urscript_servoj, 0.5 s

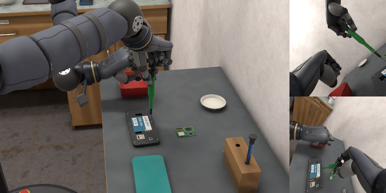R joints 38 43 -62 108 57 -51 -19, 470 -91 1022, 14 -1 -99, 34 94 3, 3, tips 16 34 124, 16 59 125, 6 45 63, -10 43 56, -22 42 50. L joints 18 9 -86 73 -75 -95 104, 456 31 963, 82 31 -49, -51 -1 -86, 0, tips 21 -44 80, 18 -48 125, 6 -43 74, -10 -40 67, -22 -39 60. Torso joints 921. Base. Camera 509 -868 1489, -6 83 -56, 100 7 -1
servoj([0.6580, 0.7522, -1.0799, 1.8840, 0.9919, -0.8817, -0.3294]) # right
rq_move(248) # right
set_thumb([0.016, 0.034, 0.124]) # right
set_index([0.016, 0.059, 0.125]) # right
set_middle([0.006, 0.045, 0.063]) # right
set_ring([-0.010, 0.043, 0.056]) # right
set_little([-0.022, 0.042, 0.050]) # right
servoj([0.3183, 0.1509, -1.5067, 1.2772, -1.3118, -1.6643, 1.8143]) # left
rq_move(255) # left
set_thumb([0.021, -0.044, 0.080]) # left
set_index([0.018, -0.048, 0.125]) # left
set_middle([0.006, -0.043, 0.074]) # left
set_ring([-0.010, -0.040, 0.067]) # left
set_little([-0.022, -0.039, 0.060]) # left
set_torso([0.921])
set_base([0.000, 0.000, 0.0000])

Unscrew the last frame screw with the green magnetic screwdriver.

servoj([0.3918, 0.4490, -0.9225, 2.0087, 0.0114, -1.4659, 0.7583]) # right
rq_move(255) # right
set_thumb([0.017, 0.052, 0.118]) # right
set_index([0.019, 0.041, 0.118]) # right
set_ring([-0.011, 0.042, 0.056]) # right
servoj([0.3182, 0.1513, -1.5066, 1.2761, -1.3116, -1.6639, 1.8162]) # left
set_index([0.017, -0.048, 0.124]) # left
set_middle([0.006, -0.043, 0.075]) # left
set_base([0.000, 0.000, -0.0003])
